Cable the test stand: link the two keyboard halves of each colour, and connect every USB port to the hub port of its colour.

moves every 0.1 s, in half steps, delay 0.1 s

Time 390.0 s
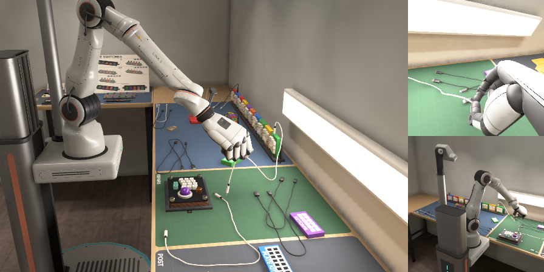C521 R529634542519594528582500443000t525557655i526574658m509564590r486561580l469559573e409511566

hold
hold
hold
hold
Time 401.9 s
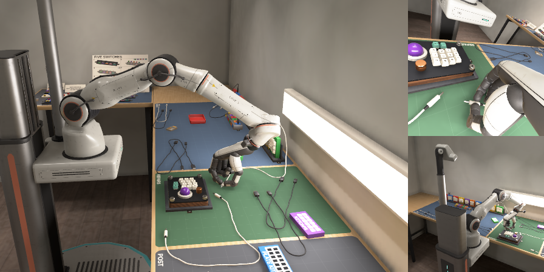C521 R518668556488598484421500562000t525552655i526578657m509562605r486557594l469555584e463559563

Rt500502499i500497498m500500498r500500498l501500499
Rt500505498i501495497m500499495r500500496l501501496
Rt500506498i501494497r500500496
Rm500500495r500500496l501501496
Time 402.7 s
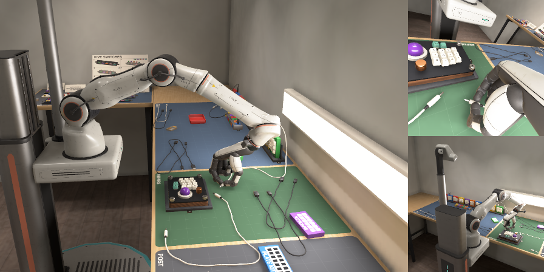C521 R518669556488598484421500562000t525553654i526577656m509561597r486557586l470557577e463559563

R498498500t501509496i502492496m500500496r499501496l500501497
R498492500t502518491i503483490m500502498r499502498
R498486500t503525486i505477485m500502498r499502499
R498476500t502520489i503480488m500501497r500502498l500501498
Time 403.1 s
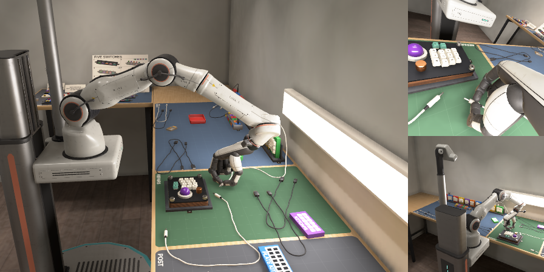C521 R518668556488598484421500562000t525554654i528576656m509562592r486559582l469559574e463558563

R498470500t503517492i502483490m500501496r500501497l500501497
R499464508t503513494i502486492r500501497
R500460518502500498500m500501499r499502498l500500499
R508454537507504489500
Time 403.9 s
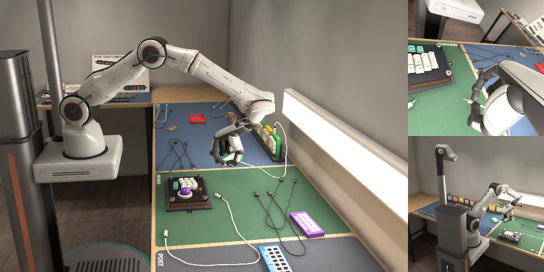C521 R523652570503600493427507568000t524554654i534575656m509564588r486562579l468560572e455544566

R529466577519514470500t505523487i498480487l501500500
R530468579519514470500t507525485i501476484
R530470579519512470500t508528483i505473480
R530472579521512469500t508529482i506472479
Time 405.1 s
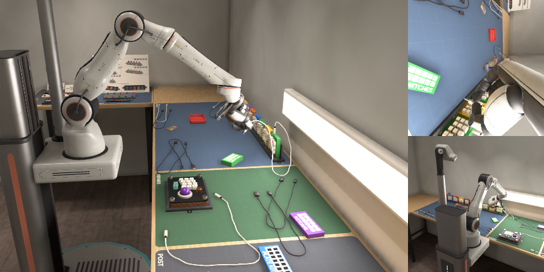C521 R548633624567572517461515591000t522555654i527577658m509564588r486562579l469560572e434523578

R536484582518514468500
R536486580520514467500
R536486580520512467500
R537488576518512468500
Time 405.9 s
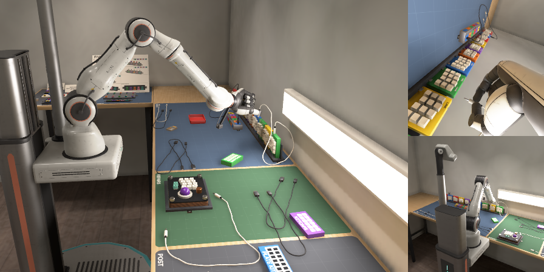C521 R567627660594532515484502599000t522555654i527577657m509564588r486562579l469560572e439529592

R532514549508506483500
R524516529505502489500
R516518516
R509510505
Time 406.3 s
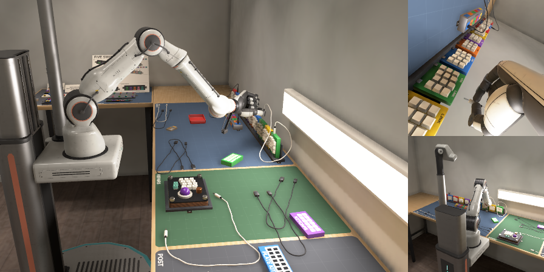C521 R574629669597521512488499599000t523555654i527577657m509564588r486562579l469560572e446538600

Rt509526484i506475482
Rt508522487i504478485m500501498r499501498l500501498
Rt508518490i504482488m500501497r499501497
Rt506514492i503486491m500501498
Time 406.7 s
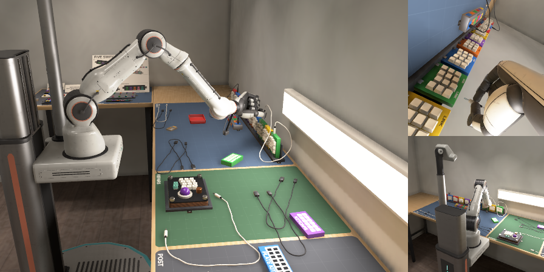C521 R574630670597520512488499599000t526554655i526576657m509565587r485562578l468560571e448540601

Rt503514493i503487492m500500501r500501500l501499501
R500498496t501514493m500499502r500500501
hold
R500496496
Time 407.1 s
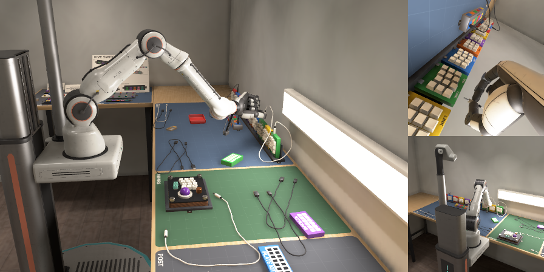C521 R574631670597520512488499599000t529553655i529576657m509565587r486562578l468560571e448540601

hold
Ri500486492m500500501r500500501l501500501
hold
R498500496502500496500
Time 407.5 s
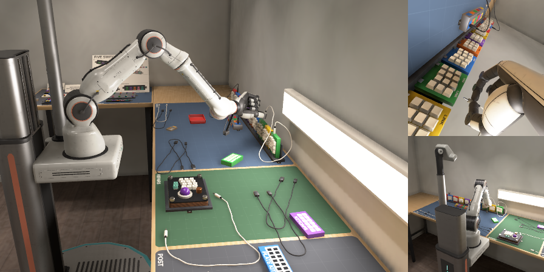C521 R575630669597520512488499599000t528553655i535575657m509564588r486562579l468560571e448540600

R498506496505500489500t501516491i493486490
R497510494506500483500t503517490i493486489
R499512492508502479500
R499510492506502483500t505520489i499482488
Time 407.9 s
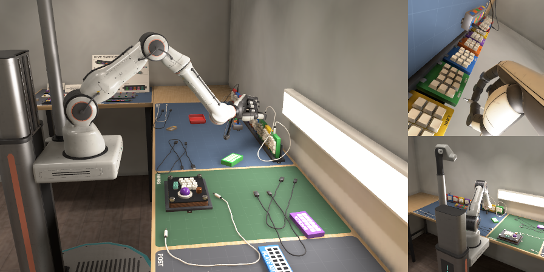C521 R574632669598512513488496599000t526553655i529576657m509564589r486562579l469560572e450543601

R498508496503500492500t506523487i503481487
R500502498t505526485i504479485
R500500498500500498500t505522487i504482488m500500499r500500499
Rt504518490i503486492m500501498r500501498l500500499
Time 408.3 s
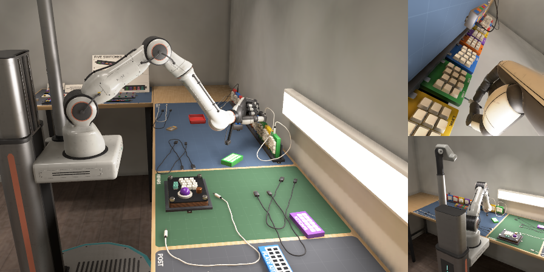C521 R575633668599506513488495599000t527553655i526576656m509564589r486562579l469560572e452547602

R498498500t503515492i502489494m500500499r500500499
R500498500
R502498500m500499501l501500501
hold
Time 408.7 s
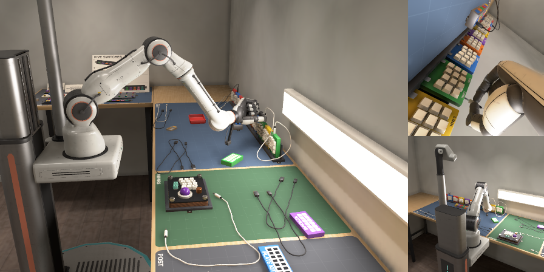C521 R575633669599505513488495599000t527553655i526576657m509564587r486562578l468560571e452547602

R498500498
R496500496
R496500496
R498500498
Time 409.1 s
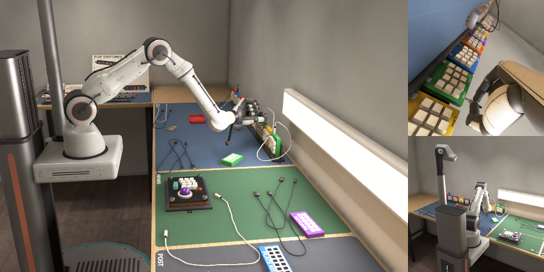C521 R575634669599505513488495599000t527553655i526576657m509564588r486562578l468560572e453547602

hold
hold
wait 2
R498502496
R498504496
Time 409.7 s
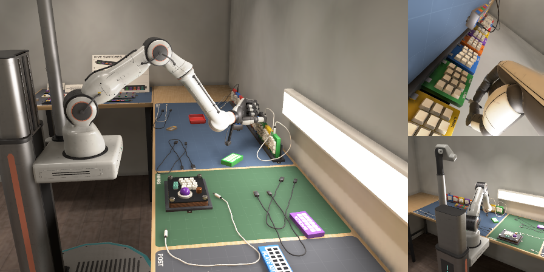C521 R575634669599505513488495599000t527553655i526576657m509564588r486562579l468560572e453548602

R500508498t502517490i503487492m500500501r499500501
R500510498t503520488i504484490
Rt503523487i504481488
R498510496t504525485i504478486
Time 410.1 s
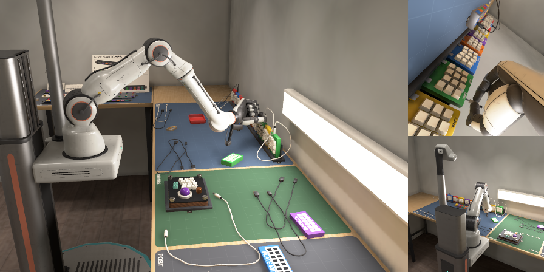C521 R575634669599505513488495599000t526553655i526576657m509564589r485562579l468560572e453548602

Rt505528482i506476483
Rt505531480i506474481
hold
R498500496
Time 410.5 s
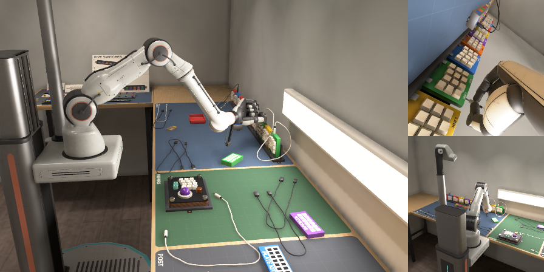C521 R575634669599505513488495599000t526554655i526576657m509564589r485562579l468560572e453548602

R498490496
hold
R498490498t504527483i505476484m500501499r500500499
Rt503523486i504480487m500501497r500501497l500501498
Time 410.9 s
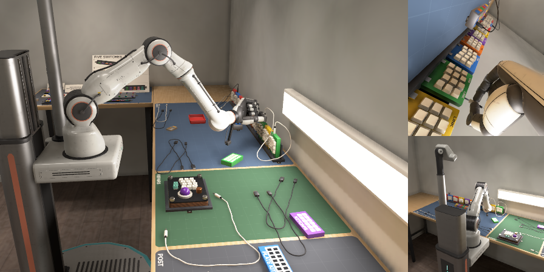C521 R575634669599506513488495599000t526554655i526576657m509564589r485562579l468560572e452547602

Rt502519488i503484490m500501497
Rt502515491i502488493
Rm500500501r500500501l501499501
hold
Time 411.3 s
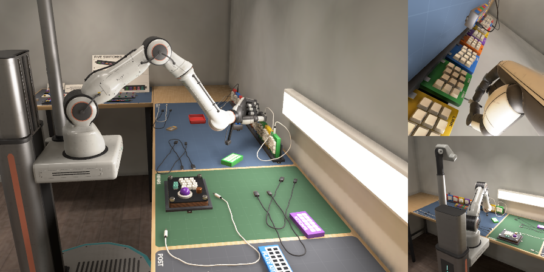C521 R575633669599505513488495599000t526554655i527576657m509565586r485562577l468561570e452547602

hold
Rm500499502r500500501
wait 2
R500498498498500502500
R498498500
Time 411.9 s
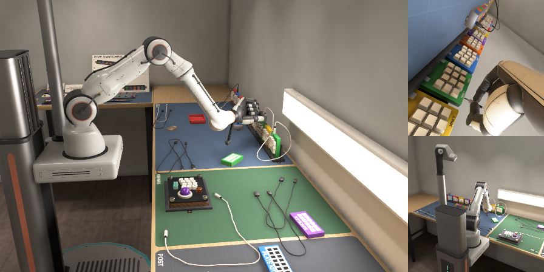C521 R575633669599505513488495599000t526554655i526576657m509564588r486562579l468560571e452547602

R498500500498500502500
R498504498
hold
hold
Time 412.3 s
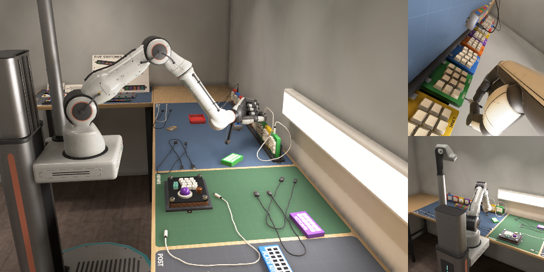C521 R575634669599507513488496599000t526554655i526576657m509564589r486562579l468560571e452547602

R500498498
R500498500
R502498500
hold
R500500498
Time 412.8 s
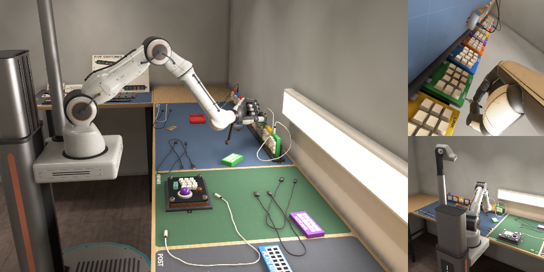C521 R575634669599507513488496599000t526554655i526576657m509564589r486562579l468560571e452547602

R498500498
R498502496t501516490i503487492r500499500l501500501
Rt501519488i503484490
R498504496t502522486i504480487
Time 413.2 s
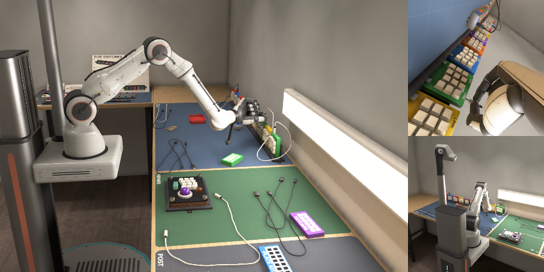C521 R575634669599507513488496599000t526554655i527576657m509564589r486561579l468560572e452547602

Rt503525485i503478485
Rt505527482i503475482
Rt506530480i506473480
hold
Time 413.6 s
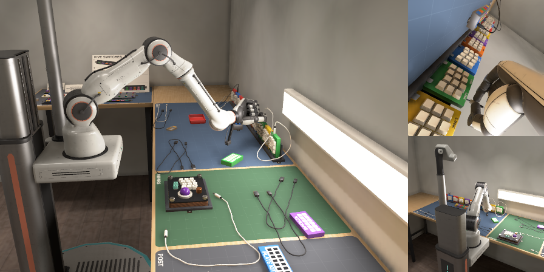C521 R575635669599507513488496599000t524554655i526576657m509564589r486561579l469560572e453547602

hold
hold
hold
R498506498
R498512498
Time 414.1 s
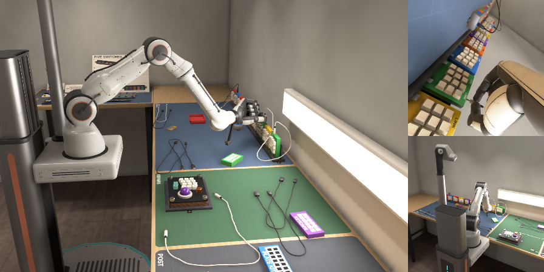C521 R575635669599507513488496599000t524554655i526577657m509564589r486561579l469560572e453547602

R498518498
R498522498
R498520498
R494512497
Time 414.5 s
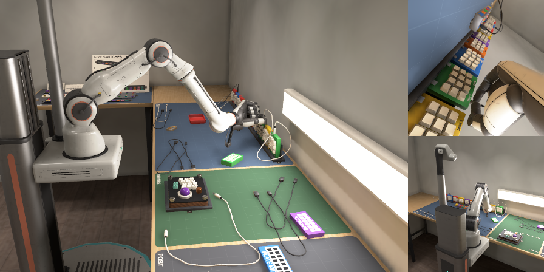C521 R576638669599507512488496599000t524554655i526577658m509564589r486561579l469560572e454550603

R494516497
R496520496
R494520497
R494516497
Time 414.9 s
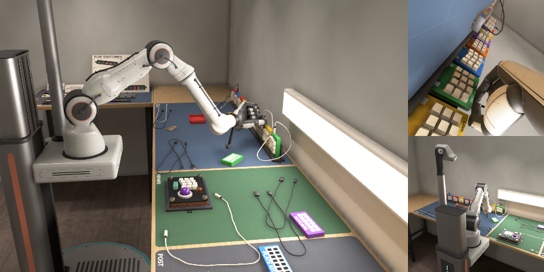C521 R576639669599506513488496599000t523554655i526577658m509564589r486561579l469560572e455551603

hold
hold
hold
hold
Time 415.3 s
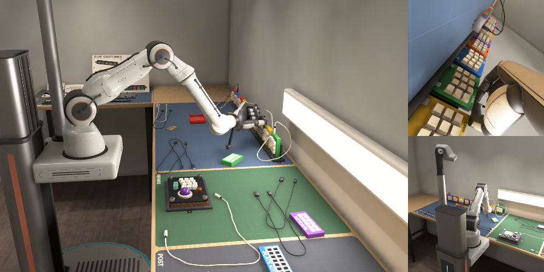C521 R576639669599506513488496599000t523554655i526577658m509564589r486561579l469560572e455551603

hold
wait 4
R496508496
R498504498
R498500498
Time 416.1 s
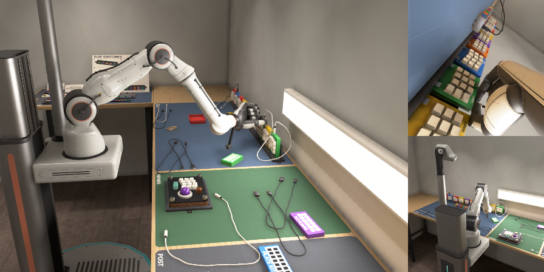C521 R576639669599507513488496599000t523554655i526577658m509564589r486561579l469560572e455551603

R496498496
R496496496
hold
hold
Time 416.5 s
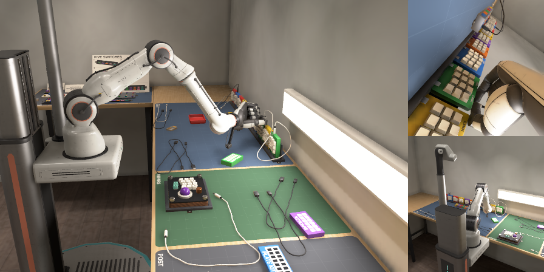C521 R576639669599507512488496599000t524554655i526576657m509564589r486561579l469560572e454550603

R496498498
hold
hold
hold
Rt507530479
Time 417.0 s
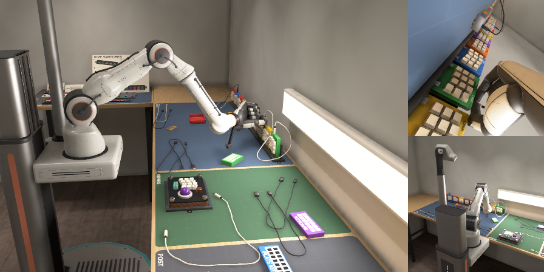C521 R576639669599507512488496599000t524554655i526576657m509564589r486561579l469560572e454550603

R496496498
R498494498
R498492498
R498490498t507529480i506474482
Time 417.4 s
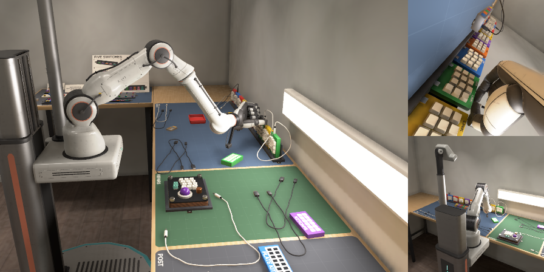C521 R576639669599507512488496599000t524554655i526576657m509564589r486561579l469560572e454550603

R498490498t506526483i505478485m500501499r499501498l500500499
Rt505522486i504481488m500501497r499501497l500501498
Rt505518489i503485491m500501497
Rt504515491i502488493m500500499r500501499
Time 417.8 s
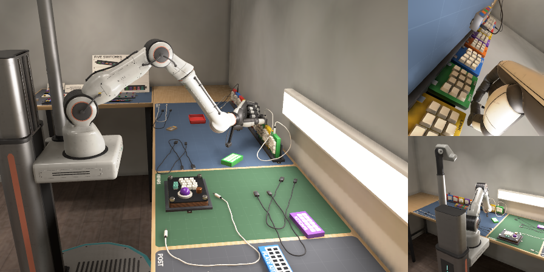C521 R576637669599507513488496599000t525554655i526576657m509565587r485562578l468560571e454549603

Rm500500501r500500501l501499501
hold
Rm500499502
R498496498
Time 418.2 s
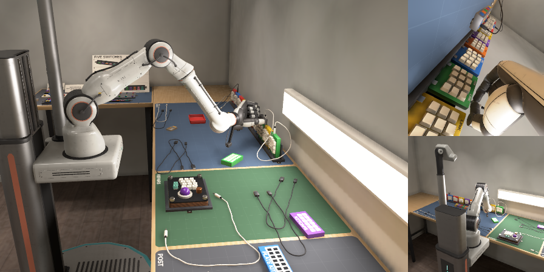C521 R576637669599507513488496599000t525554655i526576657m509565587r485562578l468560571e454549603

R498490498
R498484498
R498482496
R496486496
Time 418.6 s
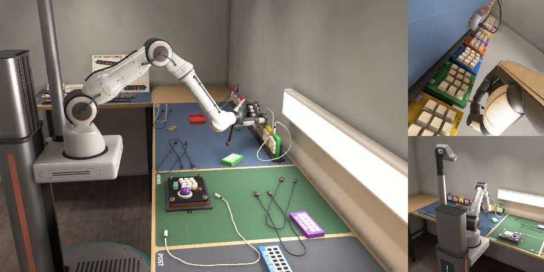C521 R576635669599507513488496599000t526554655i526576657m509564588r485562578l468560571e453548603

R496488496
R494490499
R496494498
hold
